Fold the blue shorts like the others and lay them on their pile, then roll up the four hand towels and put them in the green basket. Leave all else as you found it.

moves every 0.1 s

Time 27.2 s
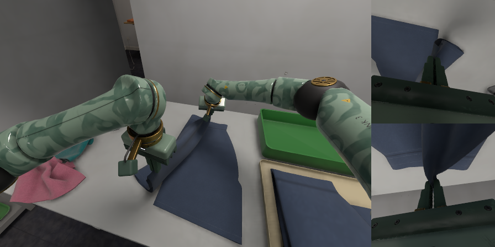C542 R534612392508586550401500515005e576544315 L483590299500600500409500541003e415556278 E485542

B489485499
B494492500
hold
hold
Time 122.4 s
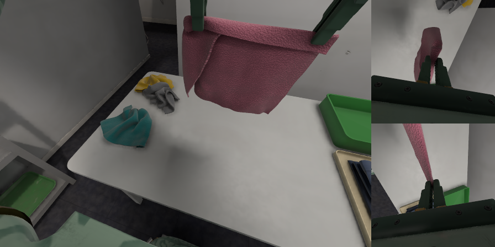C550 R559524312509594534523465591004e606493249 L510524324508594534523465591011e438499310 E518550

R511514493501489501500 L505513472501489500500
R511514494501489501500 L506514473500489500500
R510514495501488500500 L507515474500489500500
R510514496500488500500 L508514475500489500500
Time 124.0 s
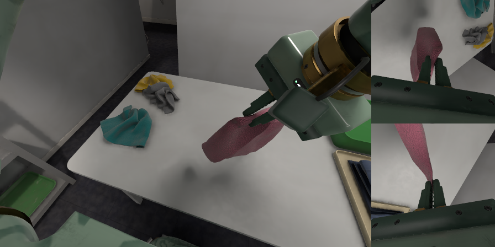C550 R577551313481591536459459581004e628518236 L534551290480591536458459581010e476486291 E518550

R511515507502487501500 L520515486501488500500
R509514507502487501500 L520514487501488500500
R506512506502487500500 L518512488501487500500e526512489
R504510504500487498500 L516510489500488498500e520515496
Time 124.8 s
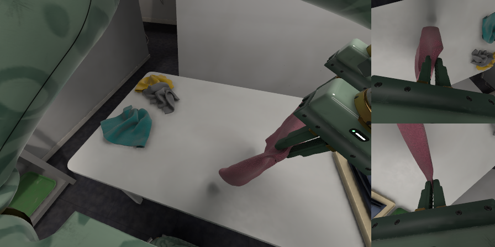C550 R583561317481595523430470565004e626520241 L549561280480595523430470565010e492494287 E518550

R503505500492492486500 L517505491491493486500
R503505500491492486500 L517505491491493486500
R503504500491493486500 L516504492491493486500
R502503500491493487500 L516504492491493486500
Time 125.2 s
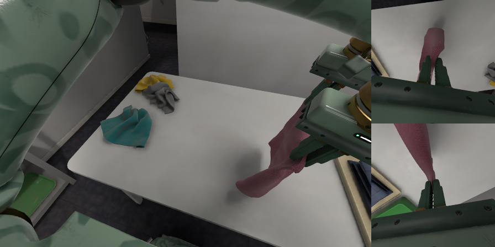C550 R584564317498600509419493559004e619514249 L557564276498600509419493559010e489498293 E518550

R501503501492492487500 L516503493492492487500
R501503501492492487500 L515503493492492487500
R502502501492492486500 L514503494491493486500
R501502501492493487500 L511503494492494487500
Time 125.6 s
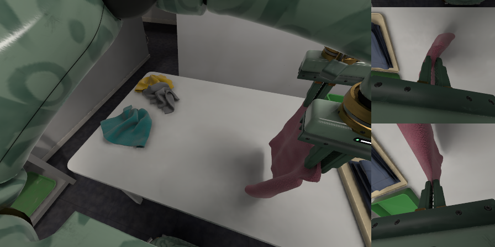C550 R585565317517598498414516549004e611509256 L563565273517599497414516549009e486502298 E518550

R500501501495496492500 L506501497495496492500
hold
hold
L500500499500500499500
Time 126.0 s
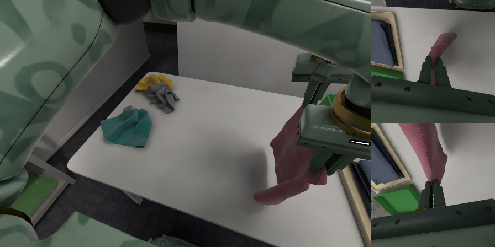C550 R585566318524597494414524545004e607507258 L565566273524597494414524545009e484503300 E518550

hold
hold
L500499499
hold
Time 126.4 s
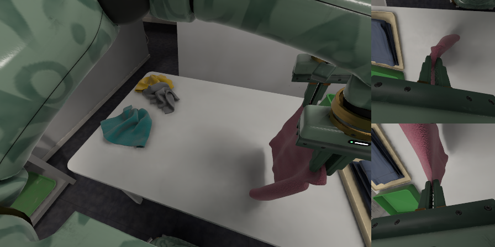C550 R585566318524597494414524545004e607507258 L565566273524597494414524545009e484503301 E518550

R500500499498498498500 L501500499499499498500
R500502500495496493500 L505502498495496493500
R499503502493493489500 L508503497492493489500
R498503503492492487500 L507504497492492487500
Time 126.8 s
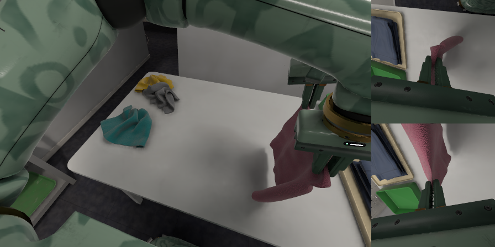C550 R585567318532594490414534538004e602506262 L567567272533594490414534538009e482506303 E518550

R498504502492493487500 L505505497493493488500
R496506502494494491500 L502506499494495491500
R492508503497496495500 L497508500496497495500
R486511505499498499500 L489511503
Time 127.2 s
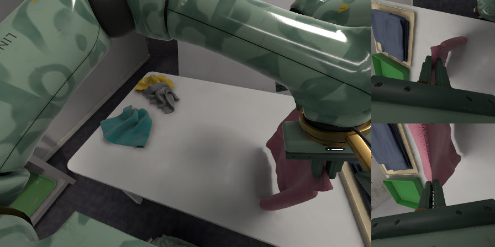C550 R583570319546588485417548528004e593505267 L568570271545588485417548528009e477510308 E518550

R480513506500499501500 L480513506500499501500
R474516508501500503500 L473515508501499502500
R470516509502500503500 L470516509501500503500
R469517508501500503500 L469517509501500503500
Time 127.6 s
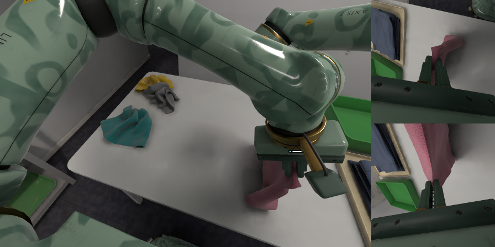C550 R573576323543589486415545528004e588510272 L558576275543589486415546528009e469511312 E518550

R470517508501500503500 L470517509501500503500
R473518508502500503500 L472518509501500504500
R475518507502499504500 L474518508501500505500
R476518507502499506500 L475518507501500505500
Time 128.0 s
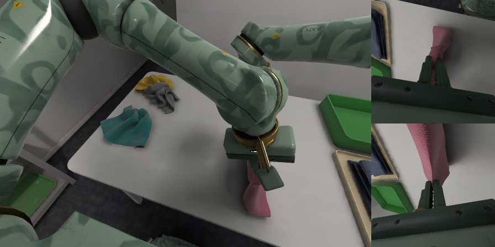C550 R561584326539591487413541529004e581516277 L546584279539591487413541528009e461513315 E518550

R476517507502500506500 L476518507502500506500
R476518507502500506500 L476518507502500506500
R476518507502500506500e492520506 L476518507502500506500
R477519507502499506500 L477519507502500506500
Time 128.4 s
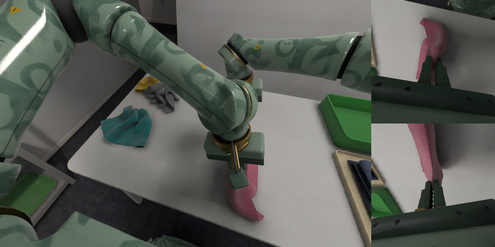C550 R551592330531595490410533530004e577524280 L535592282531594490410533529009e456515316 E518550

R477519507502499506500 L477519507502500506500
R477519507503500506500 L477519507502500506500
R476519506503500506500 L477519507502500506500
R476519507502500506500 L477519507502500506500
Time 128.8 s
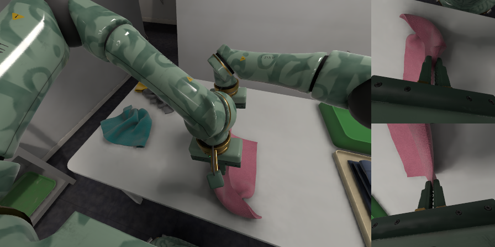C550 R541601333523597492408524530004e572532282 L525601286524597492408525530009e452517317 E518550

R477519507502500506500 L476519507502500506500
R477519507502500506500 L476519507502500506500
R477518507503500506500 L477518506502500507500
R476518507503500506500 L477518507503500507500
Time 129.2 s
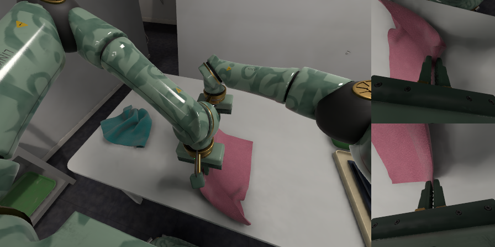C550 R531609336515599495406516531004e565539283 L515609289515599495406516531009e449520318 E518550

R477518507503500506500 L477519507503499506500
R477519507502499506500 L477519507502499506500
R477519506502499506500 L477519507502500506500
R476519506502500506500 L477519507502500506500
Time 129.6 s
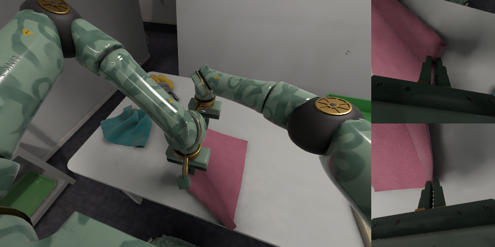C550 R521617339507600497405507531004e557547282 L506617292507600498405507531009e447523319 E518550

R478517506503500506500 L478517506502500506500
R483513505502500504500 L483513505
R490508504502500503500 L489508503501500503500
R495504502 L495504500
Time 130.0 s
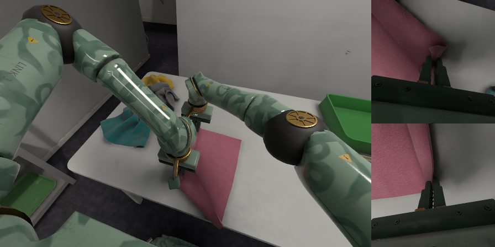C550 R514623342501600500405501531004e549552281 L498623294501600499405501531009e444526320 E518550

L499501500
R499500499 L500500500501500501500
hold
hold
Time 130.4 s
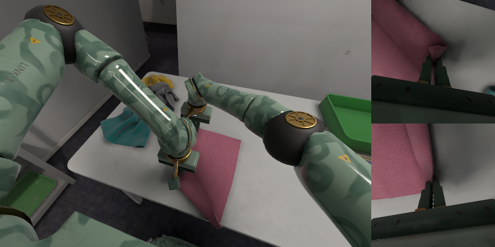C550 R513624342500600500405500531004e549552281 L498624294500600500405500531009e445526320 E518550

hold
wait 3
R500500500500500501517 L500500500500500500513
hold
L499499500
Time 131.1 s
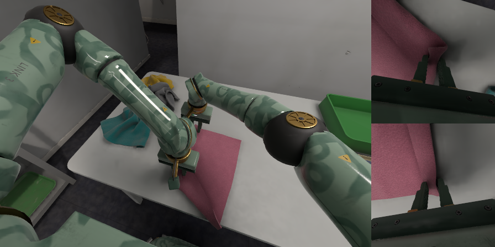C550 R513624342500600500405500531021e549552281 L498624295500600500405500531022e445526320 E518550

R500499500
hold
hold
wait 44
R500499499500500500535 L500499500500500500535
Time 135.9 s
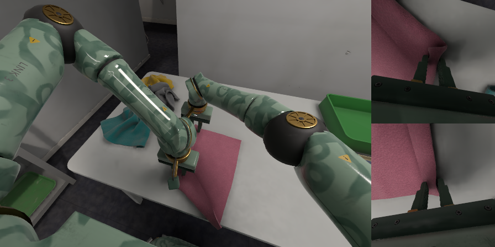C550 R513624342500600500405499531021e549552281 L498623295500600500405500531022e445526320 E518550

R499497499 L498498500
R498493500500501500540 L495493501500501500531
R494483499 L487484503
R494475497500503500500 L483476505500503500500
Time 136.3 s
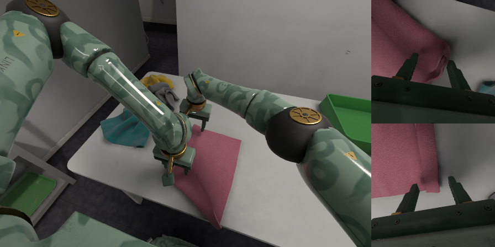C550 R512619342499600500405499532061e550550281 L494619296500600500405500532061e441523319 E518550

R499472492500507500500 L485475504500509501500
R505472489500511500500 L490477503500515501500
R511474485499512500500 L493479502500517501500
R514477483499513500500e535487500 L493481501500517501500
